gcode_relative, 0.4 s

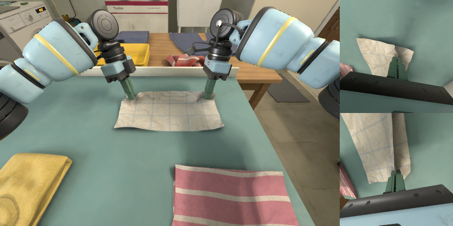R 608 -130 831, -29 12 -95, 96 0 -29, 2. L 606 133 831, -26 -24 -93, 96 -17 -22, 2. Base. Head 0 48. Camera 239 0 1148, 67 0 -74, 0 -100 0

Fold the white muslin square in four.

T1 G91 G1 X2.3 Y-0.8 Z-5.4 A-1.3 B-1.8 C0.4 S16.8
T2 G91 G1 X-0.8 Y0.0 Z-4.0 A2.8 B-1.8 C-2.5 S16.8
